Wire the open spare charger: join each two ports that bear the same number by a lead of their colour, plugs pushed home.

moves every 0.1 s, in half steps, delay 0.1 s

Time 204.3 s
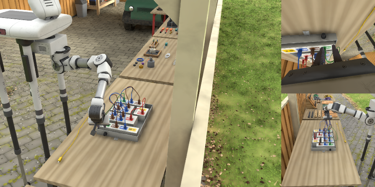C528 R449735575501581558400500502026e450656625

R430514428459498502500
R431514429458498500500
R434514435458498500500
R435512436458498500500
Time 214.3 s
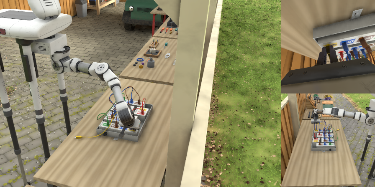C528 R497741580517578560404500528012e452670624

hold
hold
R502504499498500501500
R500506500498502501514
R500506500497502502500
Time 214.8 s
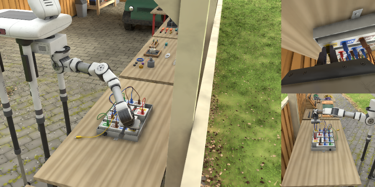C528 R497741580517578561404500527012e452670623

hold
R503502501498500501500
R501498497
R497486490
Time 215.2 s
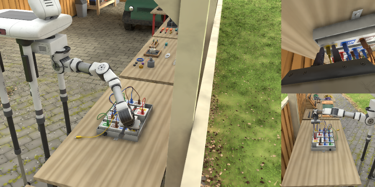C528 R497742580517579560404499528026e452670624

R493474481
R489460467494506501500
R484456458486512504500
R485468464479520508500
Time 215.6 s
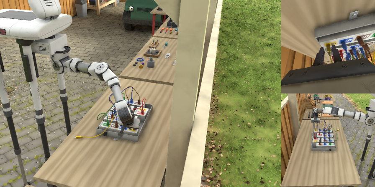C528 R496738577517579558404499529026e451668622

R490488476476524510500
R491502485474526511500
R489504486473528514500
R487502487474528516500
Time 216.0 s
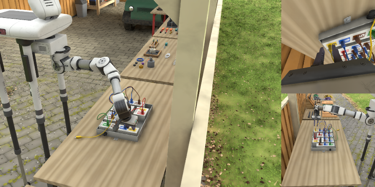C528 R493734571520589542410499544026e454661629

R484502486474528516500
R477502488474528518500
R471504492475528520500
R463504497478526521500
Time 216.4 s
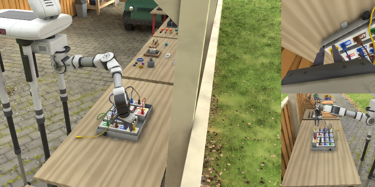C528 R490734568516596521421500561026e458659641

R455504499478526521500
R445502503479526522500
R439504507480528524500
R428504509482528525500
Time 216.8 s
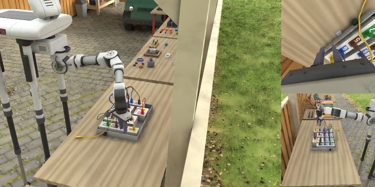C528 R481734568504600503433500574026e462660653

R421506513483526527500
R413504515483526527500
R412506516483524529500
R411504515484524531500
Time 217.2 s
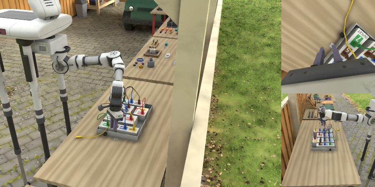C528 R465735570486599492448500586026e465665663

R410504513486524532500
R405506513488524533500
R404504512488522533500
R405504513490520534500
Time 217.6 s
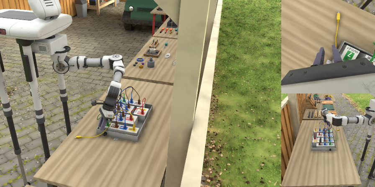C528 R447736573464592486463500593026e466674670

R405504513490520534500
R402508513491522536500
R405516513492520533500
R424538509497516525500
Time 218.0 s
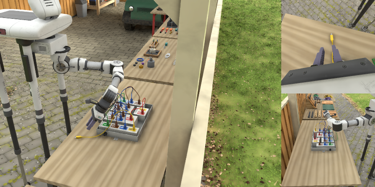C528 R427736575441580486477500597026e465686673

R445558506498510515500
R468560501
R484548500499502503500
R496526500
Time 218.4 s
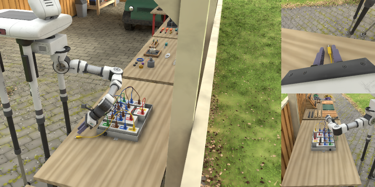C528 R415746576431571489485501599026e464698672

hold
hold
hold
hold
